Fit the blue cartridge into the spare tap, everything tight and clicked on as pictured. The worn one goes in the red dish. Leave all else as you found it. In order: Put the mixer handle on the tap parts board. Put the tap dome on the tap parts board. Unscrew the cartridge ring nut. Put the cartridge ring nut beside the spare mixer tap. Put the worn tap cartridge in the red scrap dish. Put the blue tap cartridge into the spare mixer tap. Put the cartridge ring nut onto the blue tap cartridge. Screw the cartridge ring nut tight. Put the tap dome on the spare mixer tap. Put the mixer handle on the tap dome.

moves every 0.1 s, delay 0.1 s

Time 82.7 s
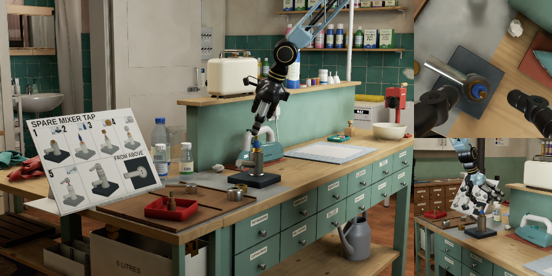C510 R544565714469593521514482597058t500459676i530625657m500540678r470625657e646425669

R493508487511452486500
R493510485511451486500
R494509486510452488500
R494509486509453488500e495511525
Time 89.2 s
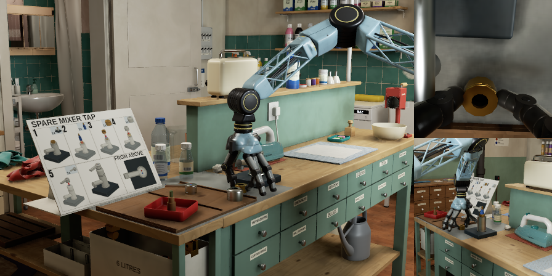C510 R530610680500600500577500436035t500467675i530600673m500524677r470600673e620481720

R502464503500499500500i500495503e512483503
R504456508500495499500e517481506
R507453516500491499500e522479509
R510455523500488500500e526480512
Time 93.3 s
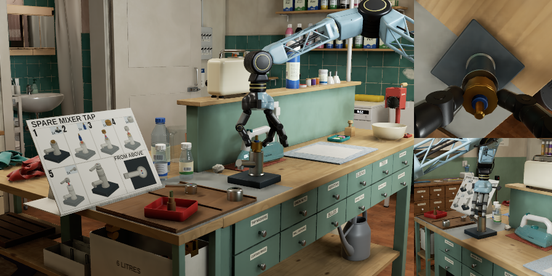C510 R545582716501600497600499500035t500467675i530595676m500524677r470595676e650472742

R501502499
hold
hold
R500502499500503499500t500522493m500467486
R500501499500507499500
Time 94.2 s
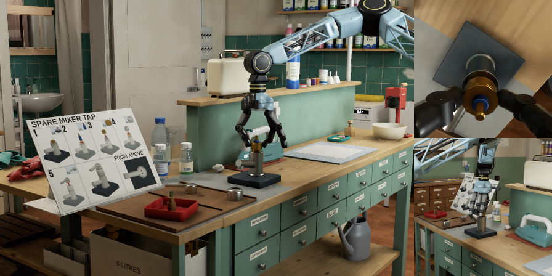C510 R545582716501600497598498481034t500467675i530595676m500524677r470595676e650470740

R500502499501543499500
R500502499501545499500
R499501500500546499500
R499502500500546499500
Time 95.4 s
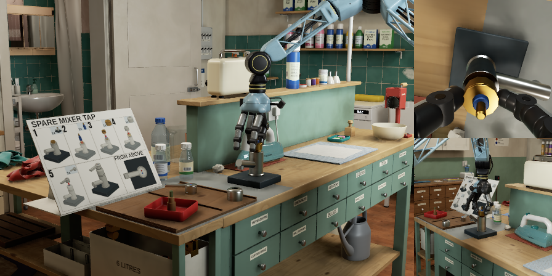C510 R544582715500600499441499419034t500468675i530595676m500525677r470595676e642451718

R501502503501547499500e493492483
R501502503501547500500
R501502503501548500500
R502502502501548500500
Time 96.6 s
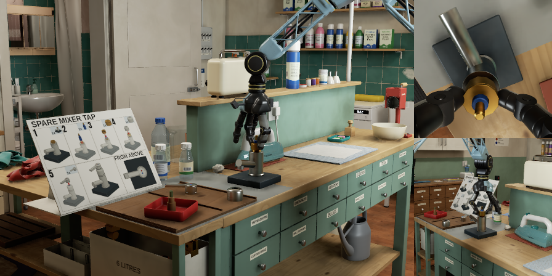C510 R544582717499600500467500595034t500467675i530595676m500525677r470595676e632442691

R503503500500550499500
R503503499500550499500
R503502499500550500500
R503503498500549500500
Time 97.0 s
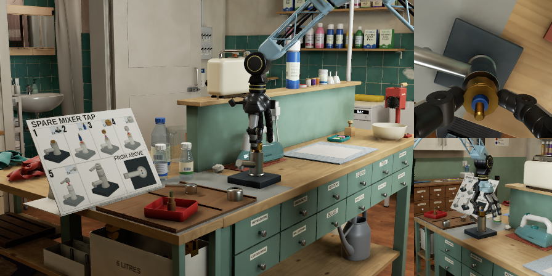C510 R544582717500600500541500591034t500467675i530595676m500525677r470595676e629442683

R503503498500549500500
R502503498500550499500
R502503498500550499500e491503481
R501503498500549500500
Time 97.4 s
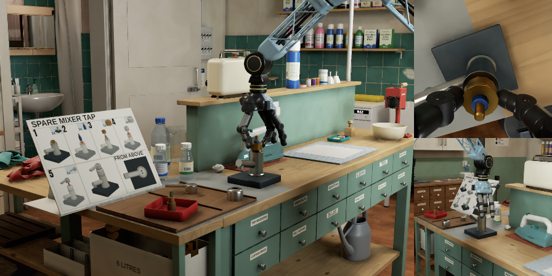C510 R545582717500600500592500539034t500467675i530595676m500525677r470595676e625442673

R501503498500547500500
R501503498500540499500
R500503498500530499500e489507478
R500503499500516500500
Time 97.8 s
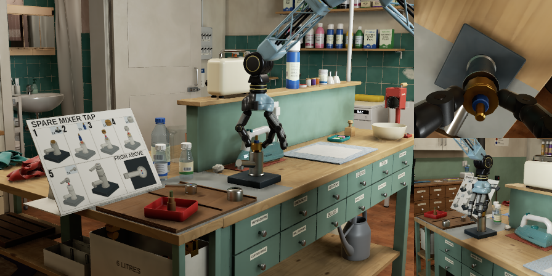C510 R545582716500600500596500473034t500467675i530595676m500525677r470595676e622443666

hold
hold
R500500501500500500500
hold
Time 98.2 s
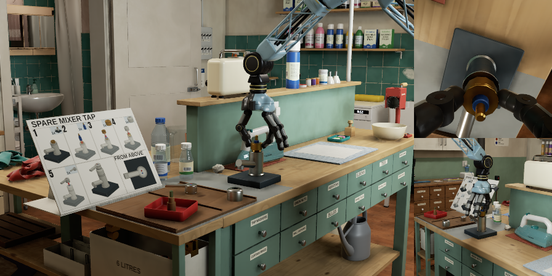C510 R545582716500600500591500459034t500467675i530595676m500525677r470595676e620444662

hold
hold
R500502499500499500500t500517495m500472489
R500503499500497500500t500507499m500489497e497502495
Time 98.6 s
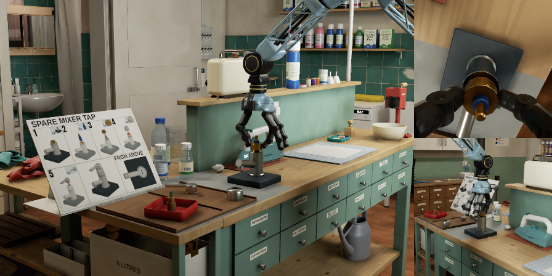C510 R545582716500600500591500459034t500467675i530595676m500525677r470595676e620444662

R500503499500496500500t500499500m500500501e496503492
R500503499500495500500m500501500e497503494
R500503499500486500500t500499500
R501502500500475500500m500500499
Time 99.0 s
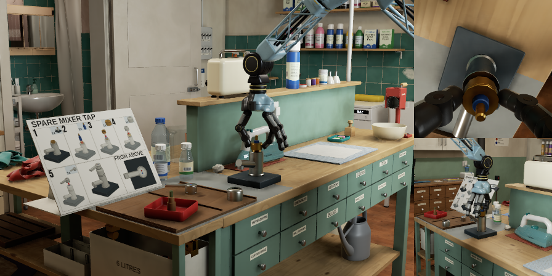C510 R545582716500600500594500467039t500465675i530595676m500527678r470595676e619445660

R501500501500464500500t500498500i500502499m500502500r500502499
R500500500500455500500t500493500i500510495m500508500r500510495
R500499500500452500500t500491500i500519490m500511500r500519489
R500499501499451500500t500494500i500519488m500508500r500518490
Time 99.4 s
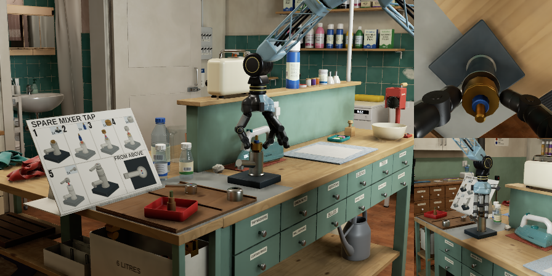C510 R545583716500600501597500524048t500461675i530601674m500532678r470600673e622444665

R500499501499451500500t500498500i500515490r500513491
R500500501500452500500t500501500i500510492r500510493
R500499500500452500500t500503500i500511491r500509493
R500499500499451500500
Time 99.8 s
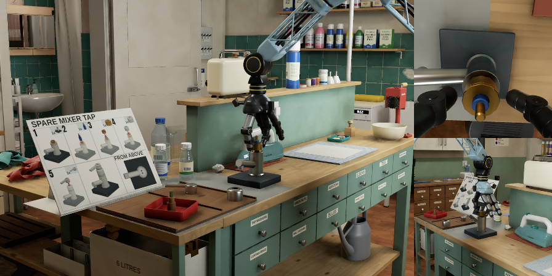C510 R545582716500600501556499583057t500458675i530619662m500538678r470619662e625442674

R500500501499451500500r500504497
R500500501499452500500
R499499500499452500500r500501499
R499499500500452500500e509501523
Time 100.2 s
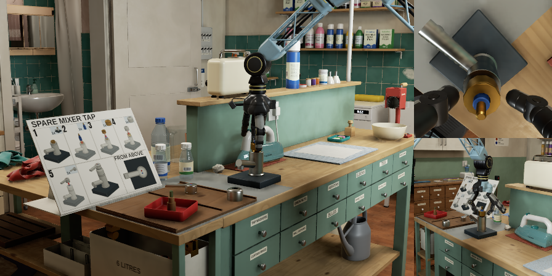C510 R544582716500600500485500599055t500460675i530625657m500538678r470624657e629442682

R500500500500452500500
R500500500499452500500
R499500500499452500500
R499499500499452500500
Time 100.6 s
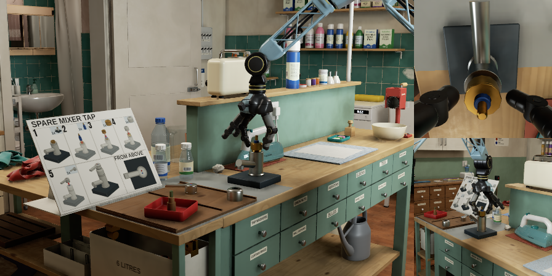C510 R544582716500600500422500563055t500460675i530625657m500538678r470624657e632442692

R500499500500451500500
R500500500500451500500
R500500499500452500500
R500500500500452500500
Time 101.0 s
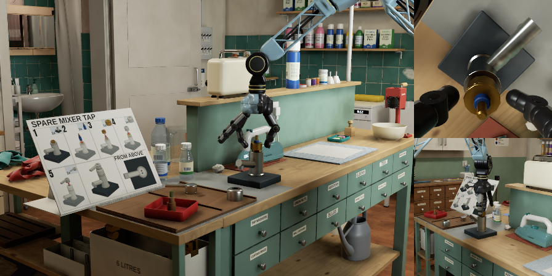C510 R544582716500600500400500493055t500460675i530625657m500538678r470624657e636444700

R501499500499452500500
R501500499499453499500
R501500500500454500500e508509522
R500500499500454500500
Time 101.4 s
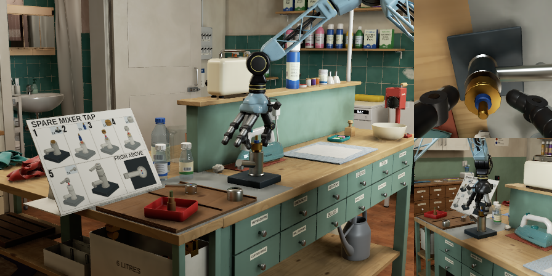C510 R544582716500600500430500429055t500460675i530625657m500538678r470624657e639447709

R501500500500454500500
R500500500500454500500
R501500499500454500500
R501499500500454500500
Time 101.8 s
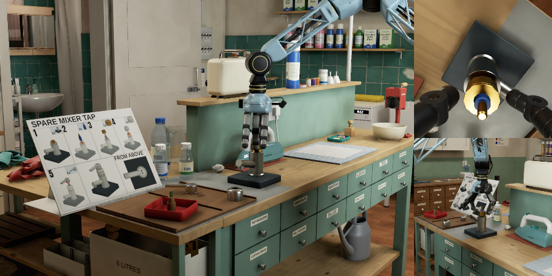C510 R544582715500600500493500400055t500460675i530625657m500538678r470624657e642451717

R501499500500454500500
R501500500500454499500e506515521
R501500501500455499500
R500501501500455500500
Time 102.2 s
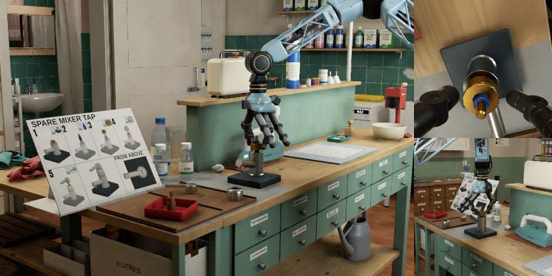C510 R545582715500600500559500419055t500460675i530625657m500538678r470624657e645456726

R500500500500456500500
R501500500500456500500
R500500500500460500500e507520521
R501500501500467500500
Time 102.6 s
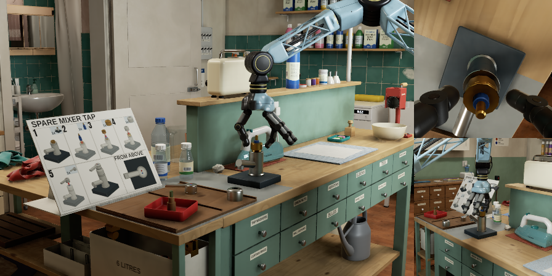C510 R545582715500600500597500474055t500460675i530625657m500538678r470624657e647462733

R500500501500479500500
R500500499500491500500
R500500499
hold
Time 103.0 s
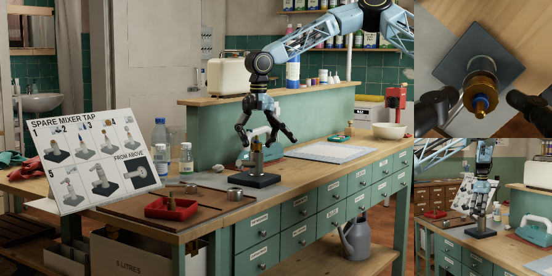C510 R545582715500600500600500500055t500460675i530625657m500538678r470624657e649467738

Rt500500501
Rt500503500m500496500
Rt500505500m500495500
Rt500505500m500495500
Rt500505500m500495500
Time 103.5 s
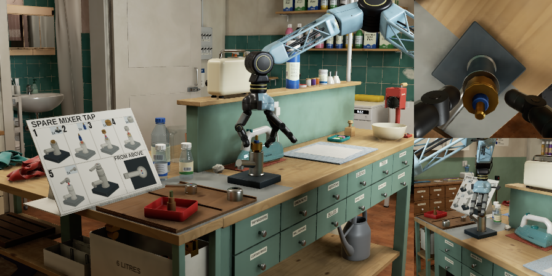C510 R545582716500600500600500500050t500462676i530625657m500535678r470624657e649467738

Rt500505500m500495500
Rt500499500m500495500
Rt500499500m500495500
Rm500495500
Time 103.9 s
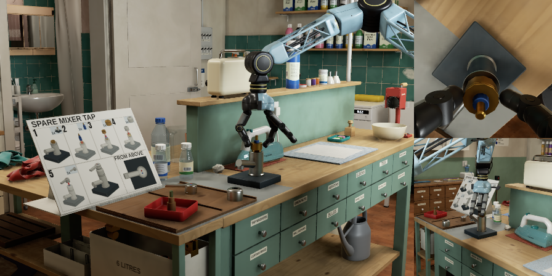C510 R545582716500600500600500500041t500465676i530625657m500529678r470624657e649467738

Rm500499500
Rt500510498i500498502m500488496r500497503
Rt500519495i500494505m500475491r500493506
Rt500524492i500492507m500467485r500493506
R500499500500508500500i500492506r500492506
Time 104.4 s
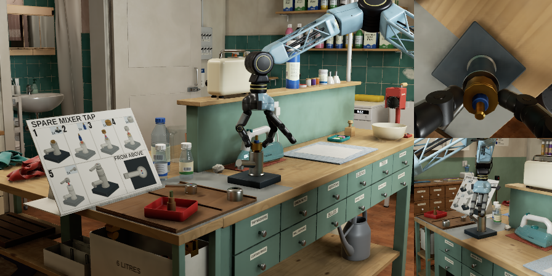C510 R545582716500600500600500500036t500467676i530621660m500525678r470620661e649467738

R500499499500519500500t500524492i500492506m500466485r500492506
R500499499500531500500i500492506r500492506e497491491
R500499499500539500500i500492505r500492505
R500499500500544500500i500492505r500492505
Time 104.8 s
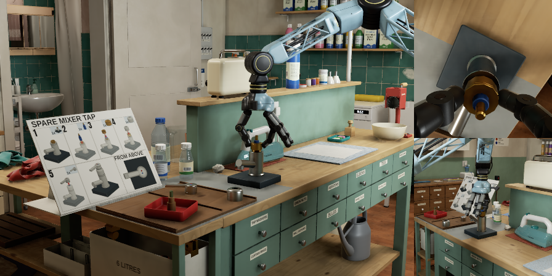C510 R545582715500600500594500466035t500467675i530612668m500525677r470611668e648465735

R499499499500545501500i500494504r500492505
R499499500500545501500i500493504r500492505
R499499500500545500500e495488485
R499500500500545500500i500497501r500496502
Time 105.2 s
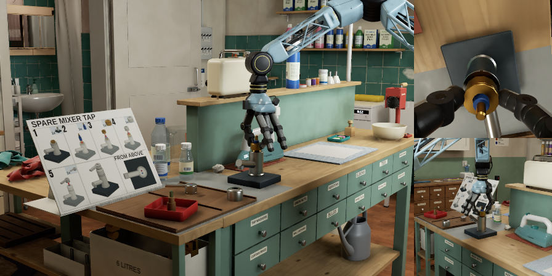C510 R545582715500600500552500414035t500467675i530603673m500526677r470601674e646458728

R499500500500545500500i500497501
R499499501500546500500
R499500501500546500500i500496502r500498500
R500500501501547500500i500496502
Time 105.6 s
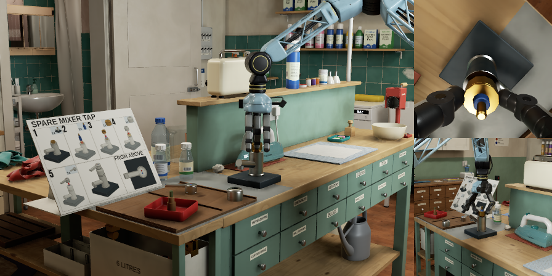C510 R544582715500600499485499401035t500468675i530599675m500526677r470598675e643453721

R500500501501547500500r500497501
R500500501500547500500
R500500502500547500500e494493484
R500500502500547500500
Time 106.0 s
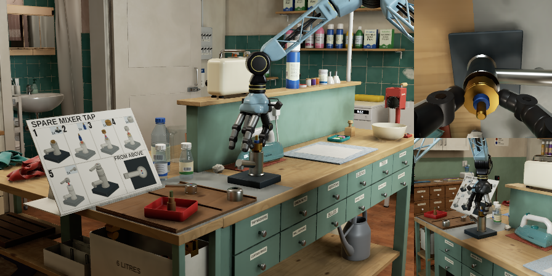C510 R544582715500600499424500435035t500468675i530595676m500526677r470595676e640448712

R501500502501546500500
R501500502501546500500
R501500502500547500500
R502500502500548500500
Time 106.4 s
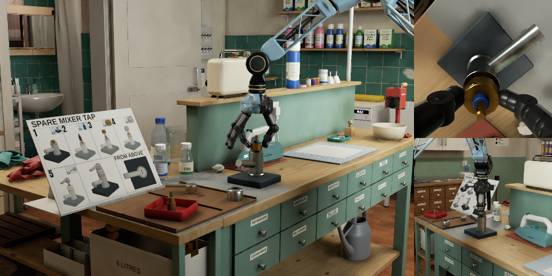C510 R544582716500600500400500500035t500468675i530595676m500526677r470595676e637445704

R502500502500548500500
R502500501500549499500
R502500501500549499500
R503500501501549500500
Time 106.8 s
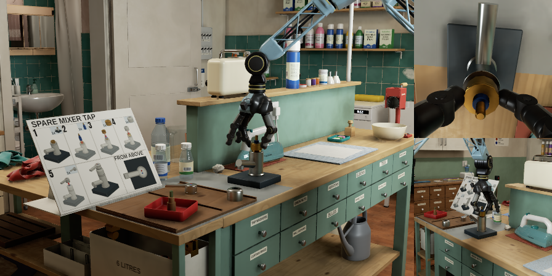C510 R544582716500600499426500568035t500468675i530595676m500526677r470595676e634443695

R503500501501549500500e494497482
R503501500500549499500
R503501500500549499500
R503500500500549500500
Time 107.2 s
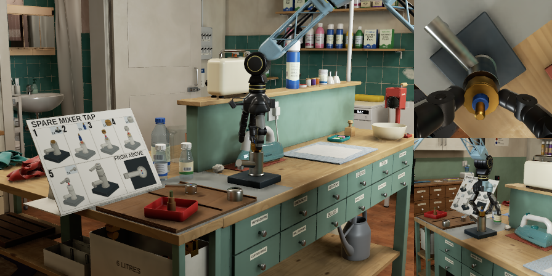C510 R544582717500600500492500600035t500468675i530595676m500526677r470595676e631442687

R503501499500549500500
R503501499500549499500
R502501499500549499500
R502501499500549500500
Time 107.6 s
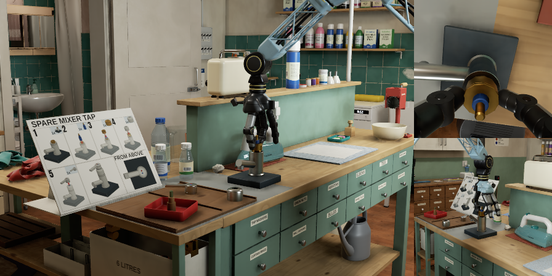C510 R544582717500600500562500579035t500468675i530595676m500526677r470595676e627442678

R502501499500549500500
R502501498500549499500
R501501498500549499500
R501501498501548500500
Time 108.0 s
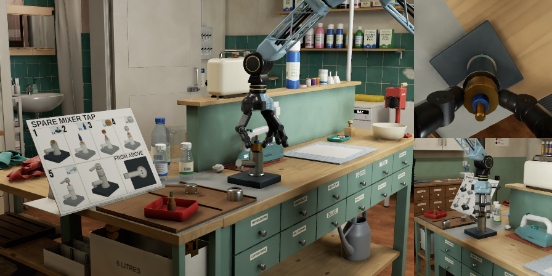C510 R545582716500600500599500516035t500468675i530595676m500526677r470595676e623443669

R501501499501541500500
R501501499500531499500
R501501499500518499500
R501501499500506500500
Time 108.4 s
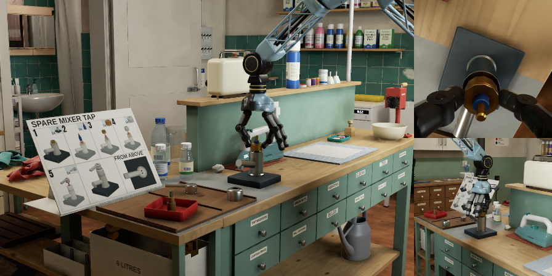C510 R545582716500600500592500461035t500468675i530595676m500526677r470595676e620445661

hold
hold
R500500500500500500500
hold
